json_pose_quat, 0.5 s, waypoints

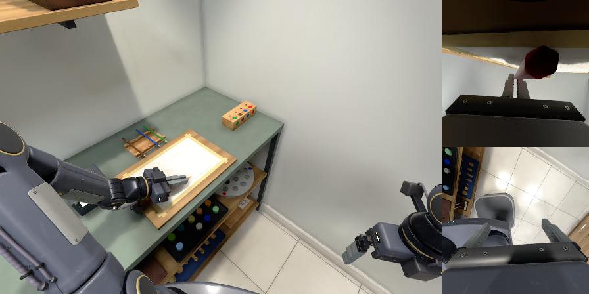R 241 -270 165, 0 0 -100, 0 -100 0, 110. L 439 230 44, 64 -66 -39, 71 70 0, 6. Base. Camera 51 17 627, 69 14 -71, 20 -98 0
{"right": {"position": [0.241, -0.270, 0.165], "rotation": [0.000, 1.000, 0.000, -0.001], "gripper": 0.110}, "left": {"position": [0.439, 0.230, 0.044], "rotation": [0.508, 0.323, 0.769, -0.214], "gripper": 0.006}, "base": [0.000, 0.000, 0.000]}

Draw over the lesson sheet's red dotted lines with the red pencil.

{"left": {"position": [0.435, 0.229, 0.063], "rotation": [0.411, 0.411, 0.785, -0.215], "gripper": 0.000}}
